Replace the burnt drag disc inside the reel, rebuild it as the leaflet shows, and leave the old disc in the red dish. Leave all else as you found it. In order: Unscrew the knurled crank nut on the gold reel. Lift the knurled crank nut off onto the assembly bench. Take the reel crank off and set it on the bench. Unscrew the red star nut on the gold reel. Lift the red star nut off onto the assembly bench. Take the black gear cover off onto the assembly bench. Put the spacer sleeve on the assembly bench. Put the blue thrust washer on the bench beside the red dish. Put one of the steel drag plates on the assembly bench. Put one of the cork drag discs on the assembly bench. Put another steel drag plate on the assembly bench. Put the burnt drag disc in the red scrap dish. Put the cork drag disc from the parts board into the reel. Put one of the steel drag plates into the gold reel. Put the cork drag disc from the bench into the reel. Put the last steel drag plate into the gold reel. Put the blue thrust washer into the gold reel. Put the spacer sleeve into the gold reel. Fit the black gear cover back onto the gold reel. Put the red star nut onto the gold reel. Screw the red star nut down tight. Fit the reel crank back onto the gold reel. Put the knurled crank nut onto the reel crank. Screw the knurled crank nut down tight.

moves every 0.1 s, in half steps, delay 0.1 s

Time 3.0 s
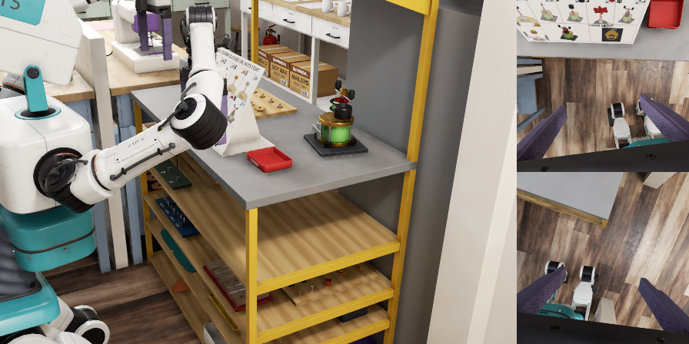C525 R467630576500600500561500420128e470597509 L424607676500600500561500421128e362575652

hold
R500496500 L500496500
R500488500e500488500 L500486500e500488500
R500474500e500474498 L500476500e498472502
R500464500e500462500 L500464500e498462500
R500454500e500458502 L500454500e504460498
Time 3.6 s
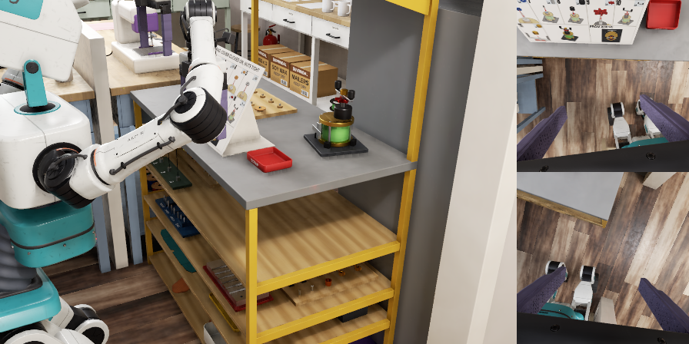C525 R467625576500600500561500420128e470592509 L424601676500600500561500421128e362570652

R500448500e498454504 L500448500e510456486
R500454500e498458502 L500454500e506458490
R500460500e500460500 L500460500e500460498
R500462500e500460500 L500462502e500460500
R500460500e500460500 L500460500e500460498
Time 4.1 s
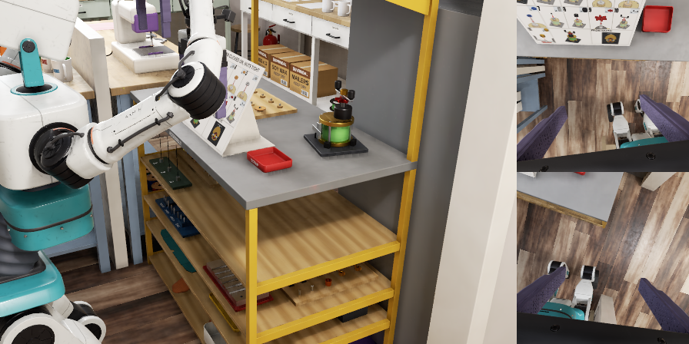C525 R467612576500600500561500420128e470580509 L424589676500600500561500421128e364558650

R500460500e500460500 L500458498e500460496
R500460500e500460500 L500460500e500460498
R500462500e500460500 L500462500e500460500
R500464500e500462500 L500464500e498462502
R500464500e502464500 L500464500e498464506
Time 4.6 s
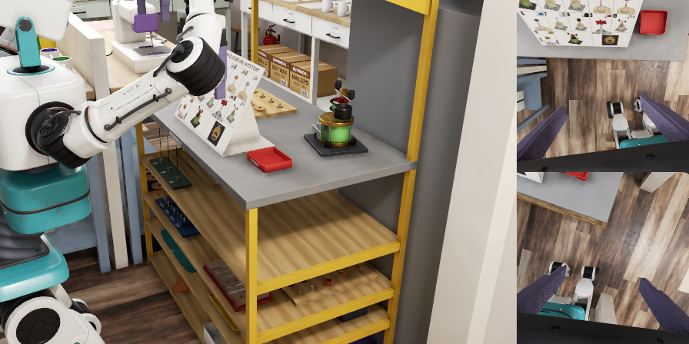C525 R467602576500600500561500421128e470571509 L424578676500600500561500421128e364549650

R500462500e500462500 L500462500e500462502
R500462500e500462500 L500462502e500462502
R500464500e500462498 L500464500e498462506
R500472500e502464496 L500470500e492462512
R500482500e502476496 L500482500e490470510
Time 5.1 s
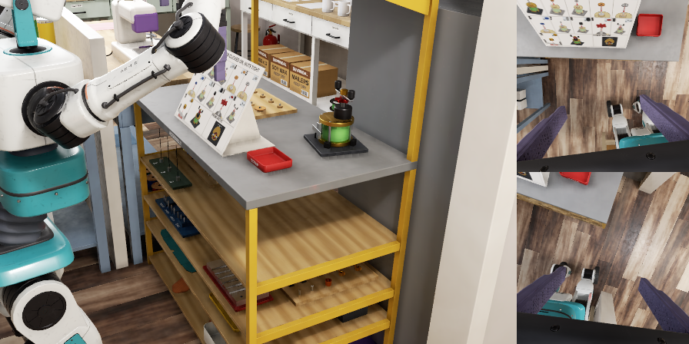C525 R467592576500600500561500421128e470560509 L424568676500600500561500421128e363539651

hold
hold
hold
L500498500
hold
hold
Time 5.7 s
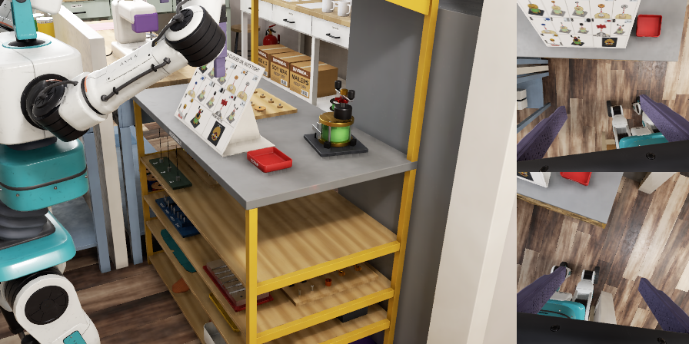C525 R467590576500600500561500420128e470557509 L424567676500600500561500421128e362535652

L500504502498500500500
L500510504496500500500
L498520508492500500500
L496530512490500500500
L496538516486500500500
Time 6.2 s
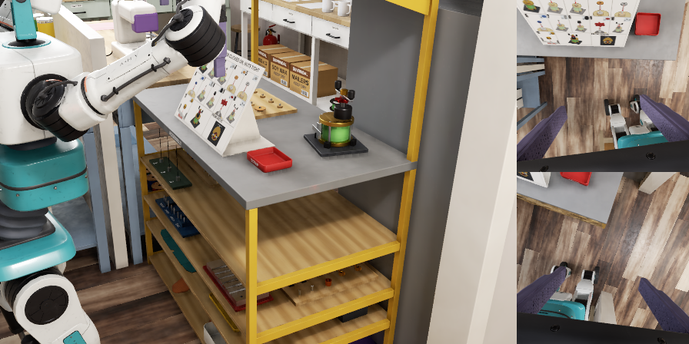C525 R467590576500600500561500420128e470557509 L423571678500600495561496421128e360537656

L494546516482500500500e487528548
L492554518480500498500e479534556
L488560520478498498500e475538556
L486564518476498498500e473544558
L482568516474496496500e465552564
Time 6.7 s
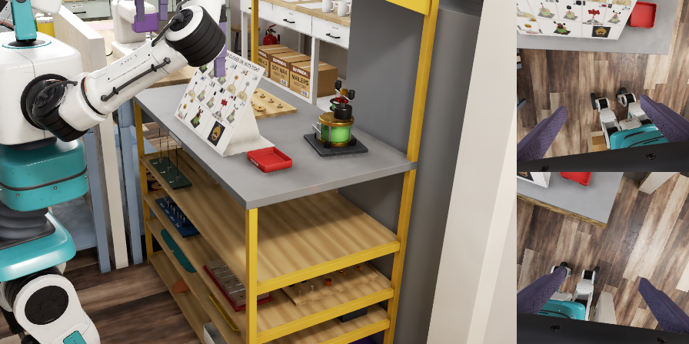C525 R467590576500600500561500420128e470557509 L421585682501597477561481423128e356544667

L478570516472494494500e455558562
L474570514472494492500e451562559
L470568512474492492500e441566553
L464566512474490492500e437572549
L460562512474488490500e430576541
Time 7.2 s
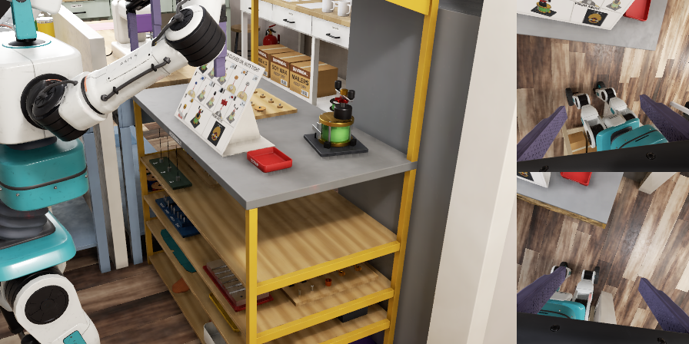C525 R467590576500600500561500420128e470557509 L414604686510588453563458435128e343560683

L456558514478486488500e422576531
L450552513480482488500e414572521
L446546513482480490500e412572511
L442542513486478490500e410566501
L436540515490476492500e402558487
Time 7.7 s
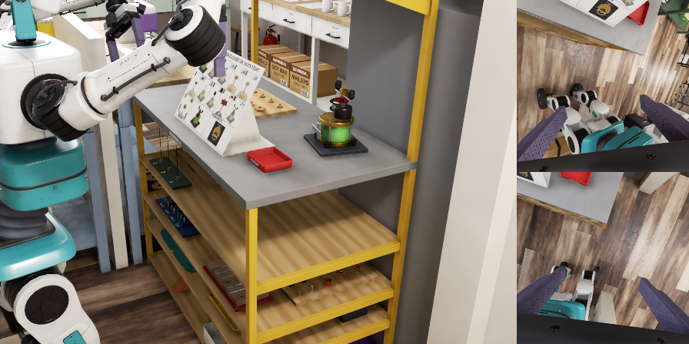C525 R467590576500600500561500420128e470557509 L398621690530574440567439458128e316585691

L428536521494474494500e404552479
L418536527498470500500e404542469
L408534533502468506500e406528459
L402530537506466510500
L398522535510466514500e423510449
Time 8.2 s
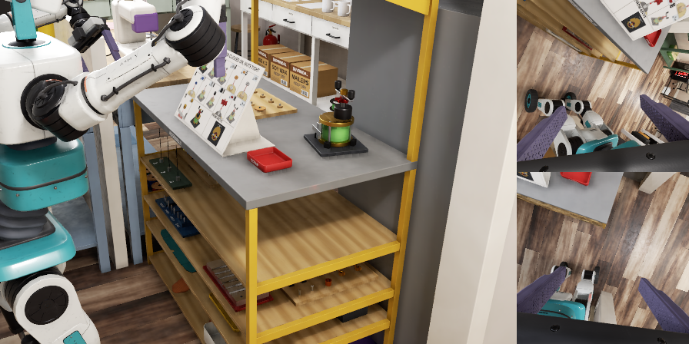C525 R467590576500600500561500420128e470557509 L377630697545574450576439478128e294594684

Re500496498 L398514531512468518500e431494447
L402508527514470518500e441482445
L402502525514472520500e447472445
L410492521516476520500e455468447
L420488517516478520500e465468454
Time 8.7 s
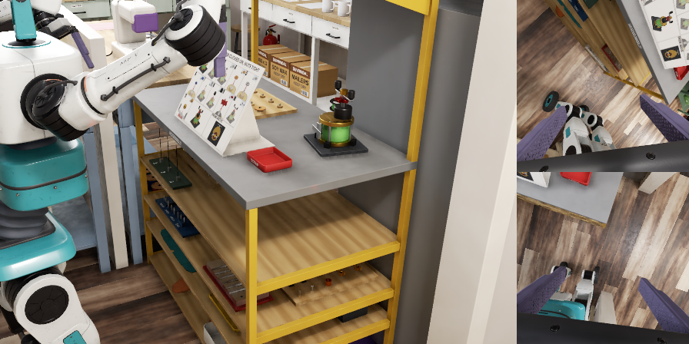C525 R467590576500600500561500420128e470557509 L350632705544586474589454496128e274592668

L432484513514480518500e472472460
L442484511512484516500e478470464
L450486509512488514500e484474470
L462486506510490512500e488480476
L474488504506492508500e492482482
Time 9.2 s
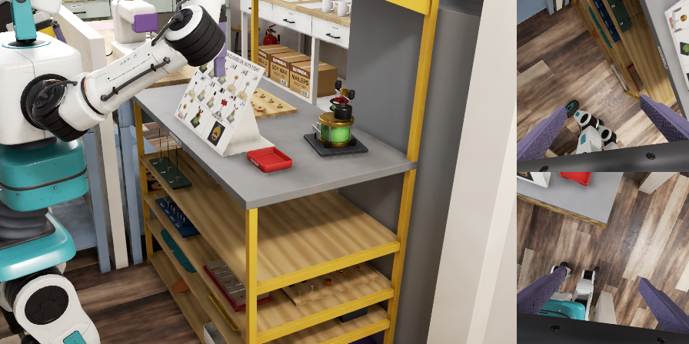C525 R467590576500600500561500420128e470557509 L332628708532594492595468506128e266584657

L484494502504496506500
L492498500
hold
hold
hold
L496498500502500500500
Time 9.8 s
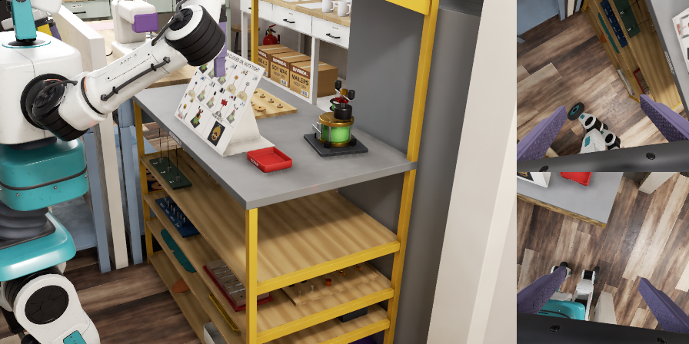C525 R467590576500600500561500420128e470557509 L329626708529596495596471508128e265581654

L482490502506496506500
L460474500514490514500e490470468
L442458497522486522500e487450446
L432444495528484528500e491438436
L434438493528484530500e497436434
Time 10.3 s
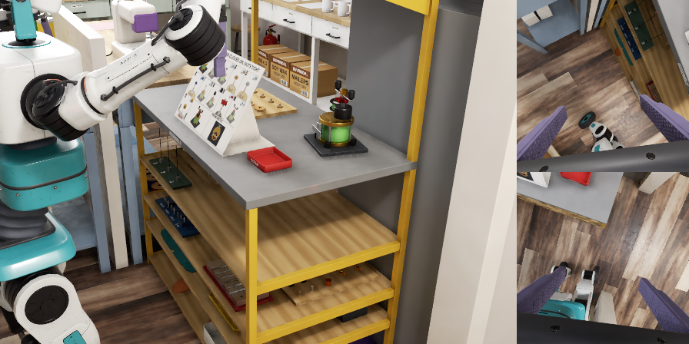C525 R467590576500600500561500420128e470557509 L319619708516598510598483513128e263575647

L446440493526488528500e505440440
L464452494520492522500e508454456
L482472496512496514500
hold
hold
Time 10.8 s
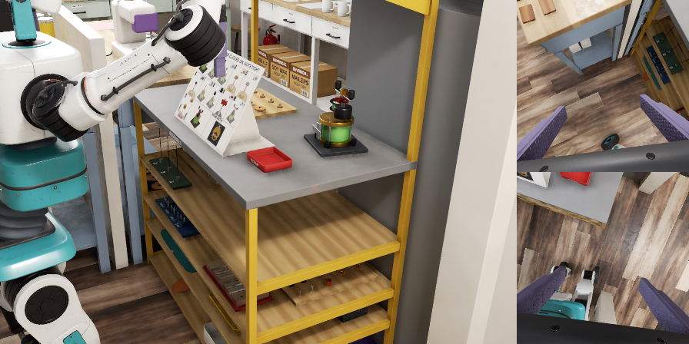C525 R467590575500600500561500420128e470557509 L309607707494596529598500519128e264561633

hold
hold
B502500502
L500500500 B509500509
B522500522
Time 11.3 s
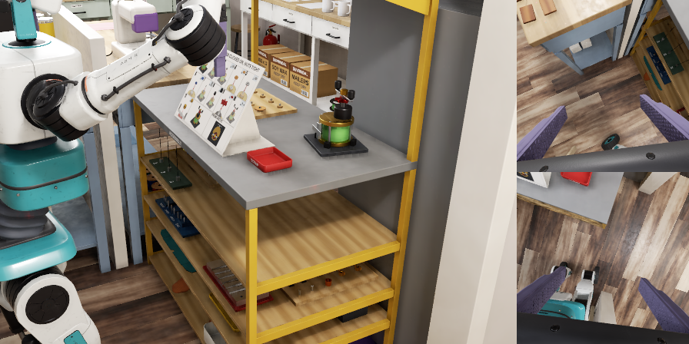C525 R467590577500600500562500421128e472557511 L308607707494596529598500520128e264561633

R502502504 L502500502 B535501535
L502502504 B547502546
R502502506 B555503553
L500502502500498500500 B559503558
B559503559
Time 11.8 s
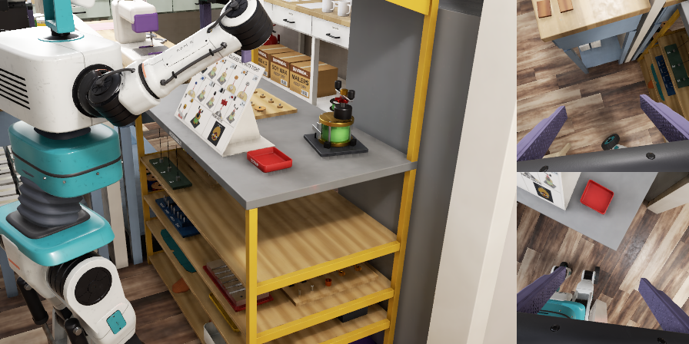C525 R482590615500600500575500434128e498557550 L302607713489596527592500538128e272562632

L498500500 B557503557
B551503552
B542502543
B531501532
L500498496 B519501519
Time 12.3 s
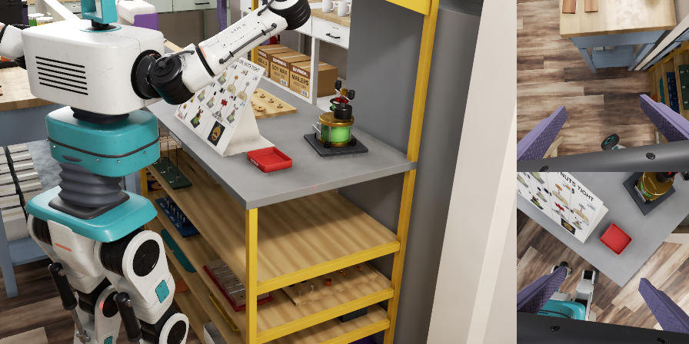C525 R489590653500600500585500448128e515557589 L294607719484596525584500554128e279562633

R500498494
L500498498 B500500496
L500498498 B498499489
B500500484
B501500478
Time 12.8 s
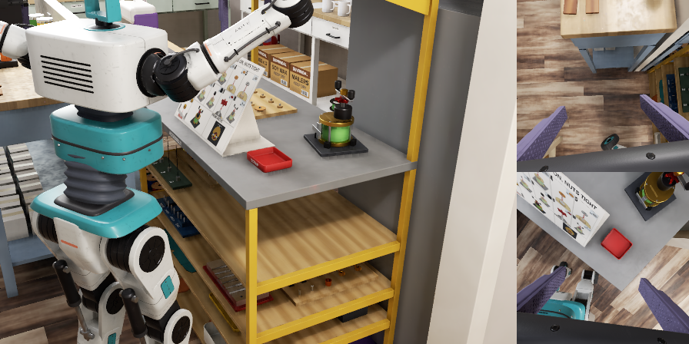C525 R490590655500600500585500448128e518557595 L296607720484596525584500554128e280561635

R500500500 L502502502 B501500472
B500500467
L502498500500502500500 B501500461
L500500502 B501500456
B501500451
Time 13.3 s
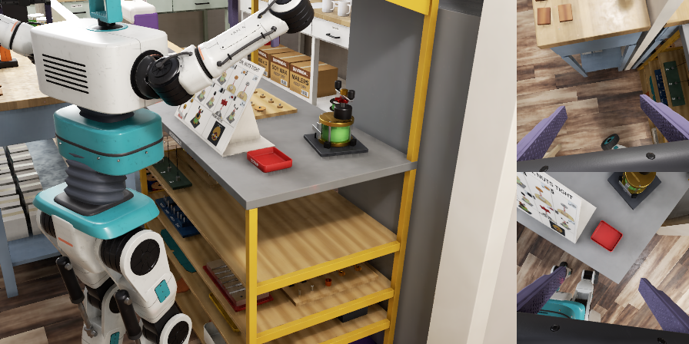C525 R497590642500600500578500437128e516557580 L312607733488596527591500542128e285561649

B500500446
B500500442
R500500498 B500500438
L502500500 B501500433
B501500430
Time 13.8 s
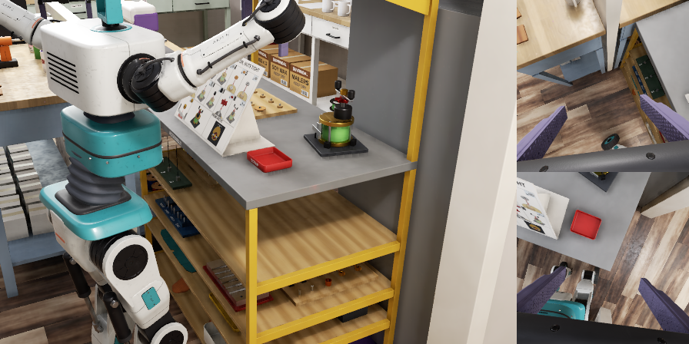C525 R503590619500600500562500421128e509557555 L344607748494596529598500521128e298561671

B500500427
B500500424
B501500422
B501500421
B500500419
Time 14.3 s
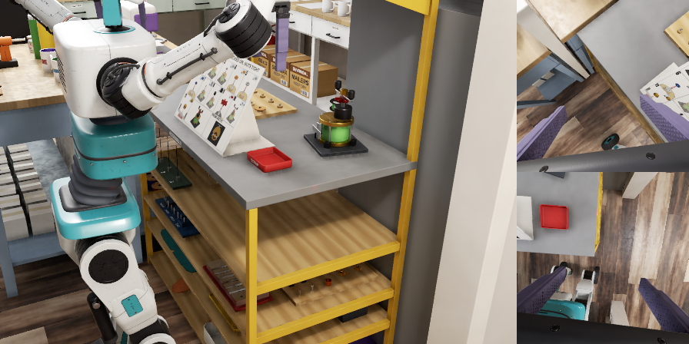C525 R504590586500600500536500407128e491557524 L389607756502596529600500491128e322561696

L500500500 B500500418
B501500417
B501500417
B501500417
B501500418
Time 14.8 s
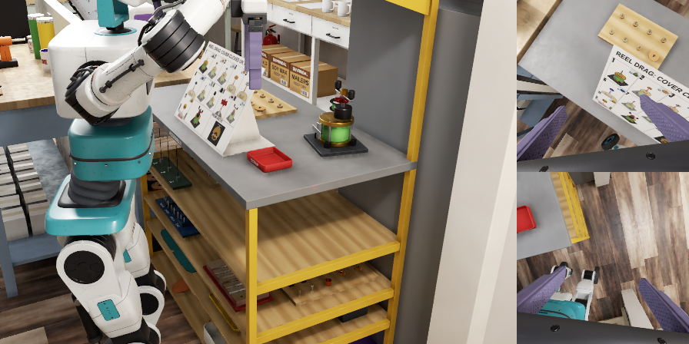C525 R492590550500600500501500400128e455557494 L444607749512596526590500457128e364561717

B500500420
B500500422
B501500423
B501500426
B500500429
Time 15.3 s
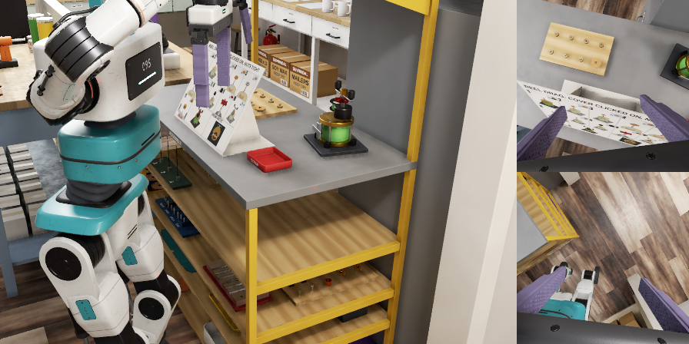C525 R472590523500600500471500404128e420557481 L486607727520596521573500432128e400561721

B500500432
B501500435
B501500440
L500500500 B500500444
B500500449
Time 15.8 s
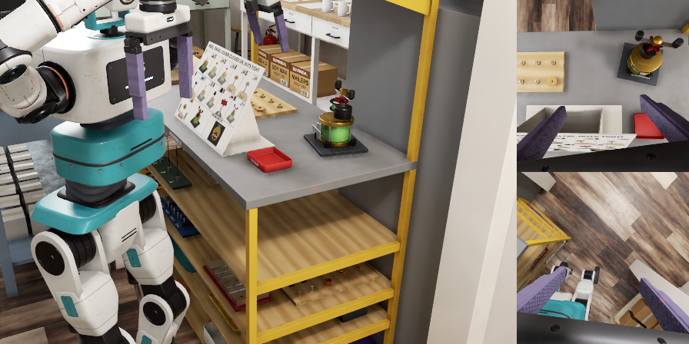C525 R451590506500600500449500414128e390557478 L514607701524596516554500416128e429561716

L498500502 B500500454
B501500459
R502500500 B501500464
B500500470
B500500476
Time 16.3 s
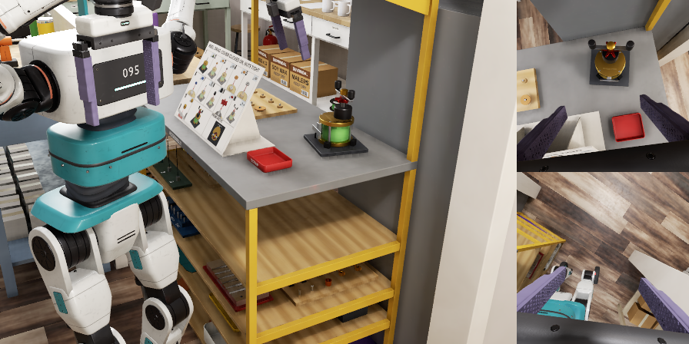C525 R437590499500600500437500422128e374557480 L527607684526596512542500409128e444561711

L498500502 B500500481
B500500487
R502500500 L500500502 B500500494
hold
hold
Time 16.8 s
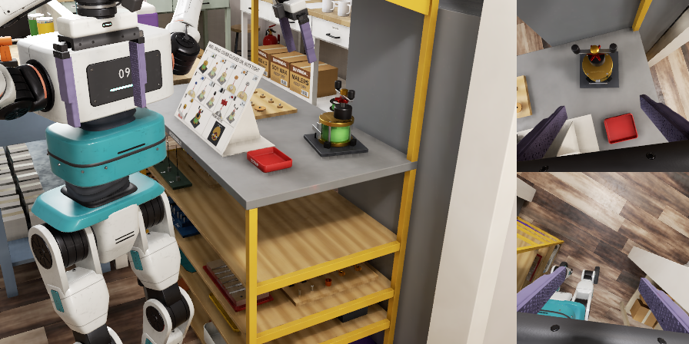C525 R432590497500600500433500426128e366557482 L531607677527596511537500407128e451561707

hold
hold
L504512502500500502460
L510528506498500506460
L516546510496500508460
L520560514496500508460
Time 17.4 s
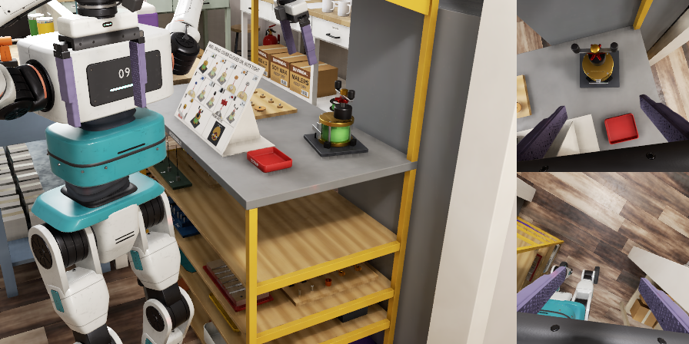C525 R432590498500600500433500426128e367557482 L532610678525596510537500407118e452562708

L522566514496502510460
L524568516496502510460
L530566520498500510460
L536556524498500510476
L546534529496500508500
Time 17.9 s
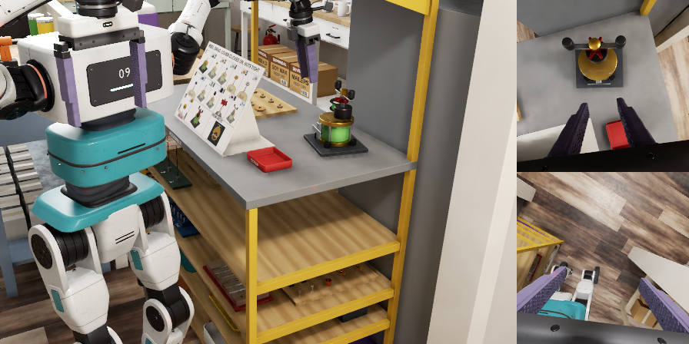C525 R432590498500600500433500426128e367557482 L540630683515599506536500407037e462568709

L558512533496500508500
L568502531498500508500
L574500525498500508500
L572500519498502508500
L566500517498502508500
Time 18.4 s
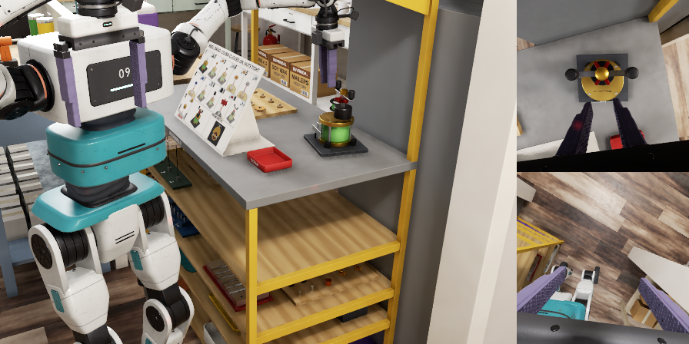C525 R432590498500600500433500426128e367557482 L555633690506600502536500407037e478573705

L550500513498500508500
L532502506
L516500504502500502500
hold
hold
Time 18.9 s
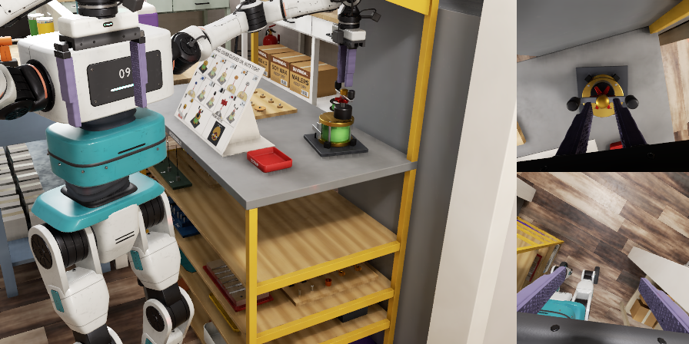C525 R432590498500600500433500426128e367557482 L567633693500600500536500407037e494582697

L500498500500500498500
hold
hold
L502512500
L502524500
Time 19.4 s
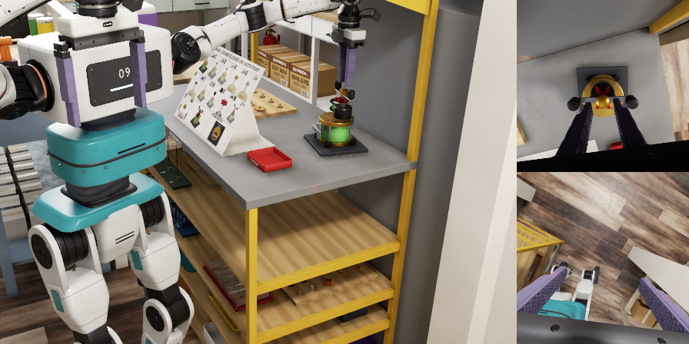C525 R432590498500600500433500426128e367557482 L567633693500600500536500407037e494582698

L500528500
L500524500
L500520500
L500514500
L500506500
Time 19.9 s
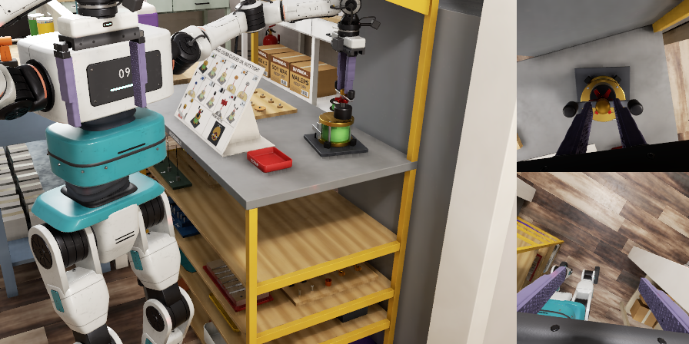C525 R432590498500600500433500426128e367557482 L567640693500600500536500407037e493582698

L500502500
hold
L500500500500500500464
hold
hold
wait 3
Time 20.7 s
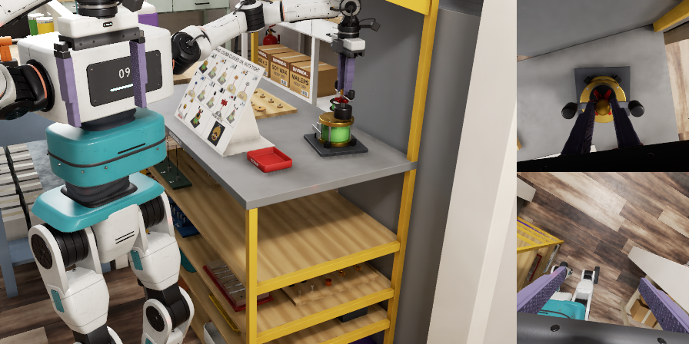C525 R432590498500600500433500426128e367557482 L567640693500600500536500407025e492582698

L502500500500492500500
L502500500500456500500
L502500500500418500500
L500500500500402500500
L500500500500398500500e502500500
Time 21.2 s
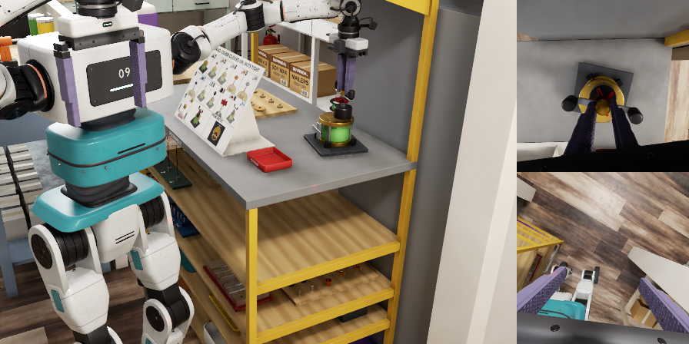C525 R432590498500600500433500426128e367557482 L567640693500600500564500423024e493582698

L502500500500398500500
L502500500500400500500
L502500500500400500500
L500500500500398500500
L500500500500398500500e502498500
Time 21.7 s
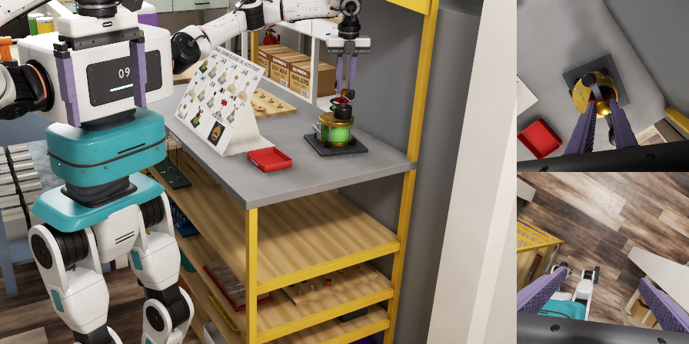C525 R432590498500600500433500426128e367557482 L567640693500600500598500520024e492581698

L500500500500398500500
L500500500500398500500
L500500500500400500500
L502500500500400500500
L500500500500398500500e502502500
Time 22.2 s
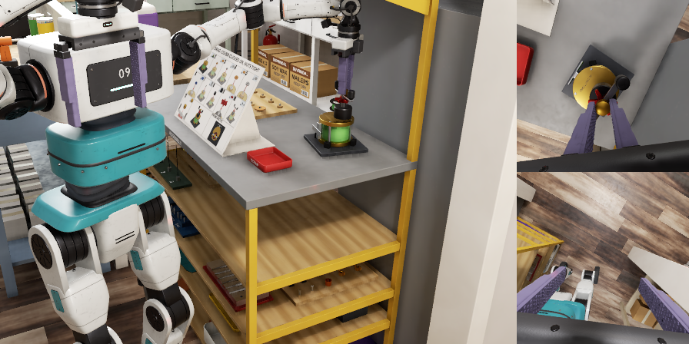C525 R432590498500600500433500426128e367557482 L567640693500600500547500588024e492580698

L500500500500398500500
L500500500500398500500
L500500500500398500500
L500500500500400500500
L500500500500400500500
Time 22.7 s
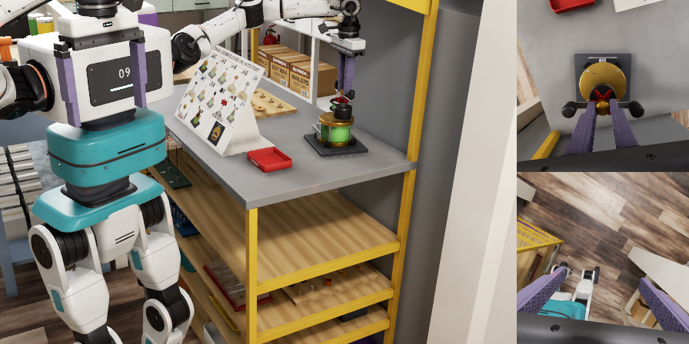C525 R432590498500600500433500426128e367557482 L567640693500600500453500588024e492579698

L500500500500398500500
L500500500500398500500e502502500
L500500500500398500500
L500500500500400500500
L500500500500400500500
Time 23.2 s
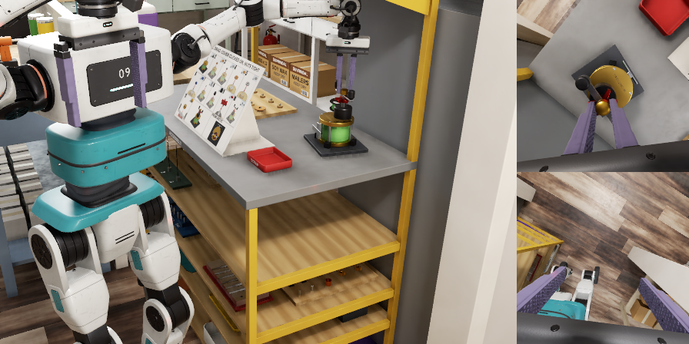C525 R432590498500600500433500426128e367557482 L567640693500600500400500500024e492577697

L500500500500398500500
L500500500500398500500
L500500500500398500500
L502500500500406500515
L502500500500442500512
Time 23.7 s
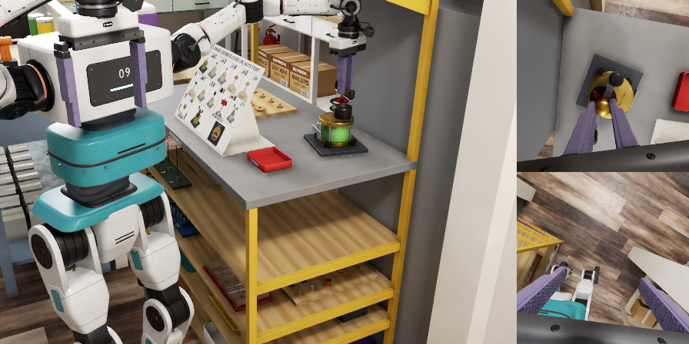C525 R432590498500600500433500426128e367557482 L567640693500600500436500423024e492575697

hold
L500500500500498500500
hold
hold
hold
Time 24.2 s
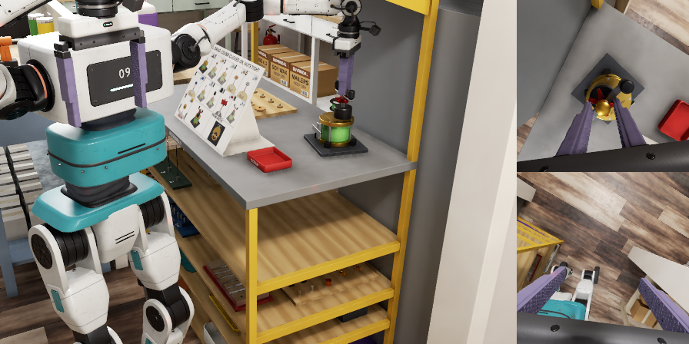C525 R432590498500600500433500426128e367557482 L567640693500600500458500409036e492574696

hold
L500500500500542500500
L500500500500586500500
L500500500500598500500e502514504
L500500500500598500500
L500502500500600500500
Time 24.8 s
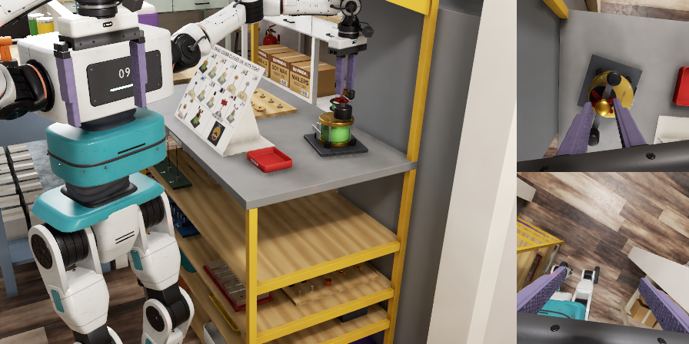C525 R432590498500600500433500426128e367557482 L567640693500600500419500442036e492575697

L500500500500600500500
L500500500500598500500
L500500500500598500500
L500500500500600500500
L502500500500600500500
